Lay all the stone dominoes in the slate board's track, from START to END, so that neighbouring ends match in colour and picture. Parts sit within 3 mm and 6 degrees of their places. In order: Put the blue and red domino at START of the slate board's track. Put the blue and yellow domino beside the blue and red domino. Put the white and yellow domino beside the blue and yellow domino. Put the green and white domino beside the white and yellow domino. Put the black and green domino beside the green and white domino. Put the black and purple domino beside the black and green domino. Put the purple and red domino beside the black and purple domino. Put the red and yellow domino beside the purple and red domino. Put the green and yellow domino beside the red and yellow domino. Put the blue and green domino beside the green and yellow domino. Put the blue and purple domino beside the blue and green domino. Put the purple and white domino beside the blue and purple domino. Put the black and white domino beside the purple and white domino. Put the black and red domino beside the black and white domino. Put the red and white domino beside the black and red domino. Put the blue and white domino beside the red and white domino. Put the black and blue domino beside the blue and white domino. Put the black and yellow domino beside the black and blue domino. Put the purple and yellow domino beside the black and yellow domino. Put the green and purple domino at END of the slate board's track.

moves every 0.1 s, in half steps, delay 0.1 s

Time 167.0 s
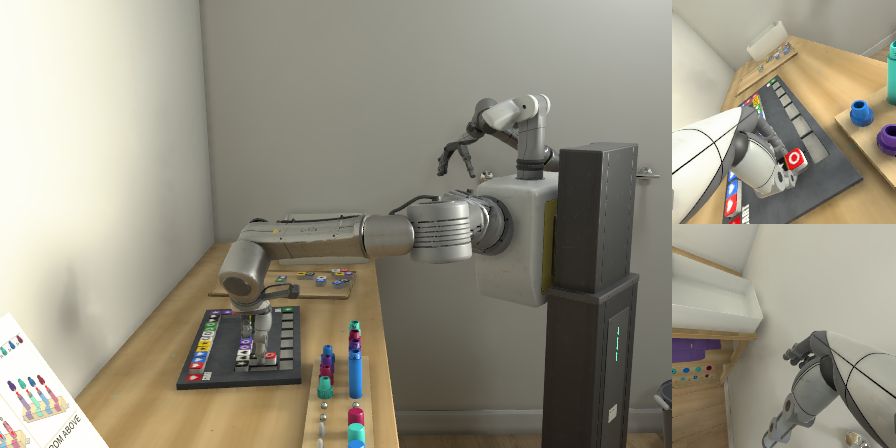C512 R599571801500600500428500570104t509490633i525612635m507613635r489613631e689573776 L460626553500600501506501400011t515469634i517433635m507452568r489453560e541557513

Lt500484495
Lt500484495
Lt500484495
Lt500485496
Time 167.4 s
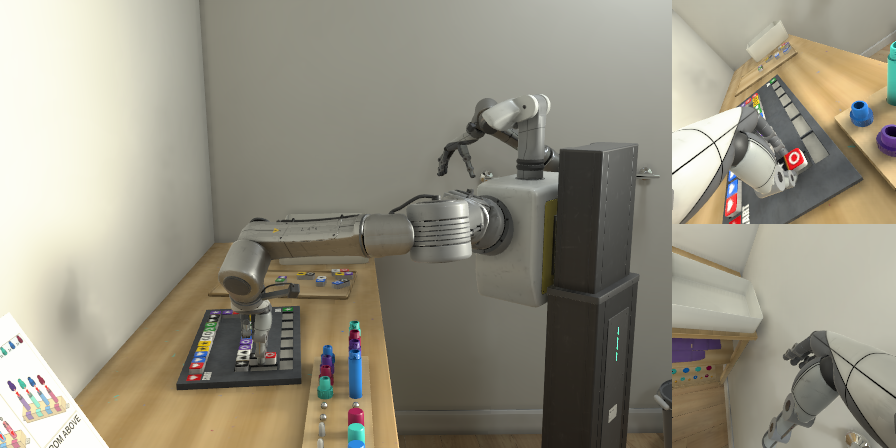C512 R599571801500600500428500570104t509490633i525612635m507613635r489613631e689573776 L460626553500600500506500400011t515469634i516433635m507452568r489453560e541557513

L504498502t500485496
Lt500485496
Lt500484495i502514496
Lt500484495
Lt500485496
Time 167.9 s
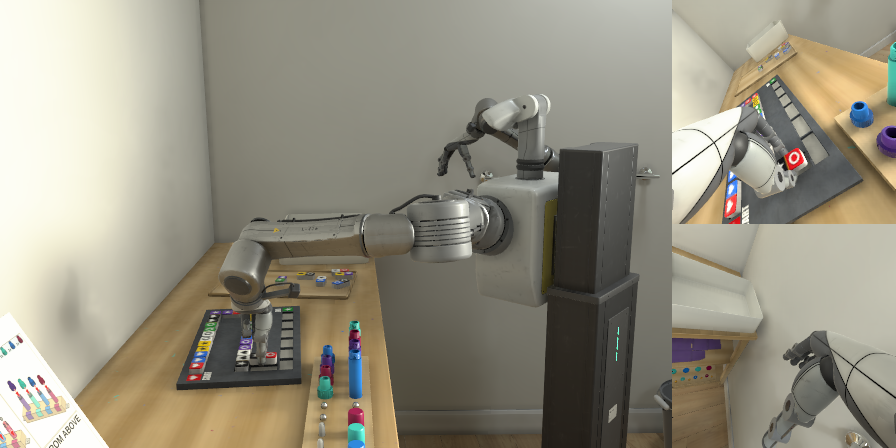C512 R600571801500600500428500570104t509490633i525612635m507613635r489613631e689573775 L461626553500600500506500400011t515469634i516432635m507452568r489453560e541557513

L502504501500498500500t500485496
L501510503t500486496
L501512503t500485496
L500510500t500485496i503515495
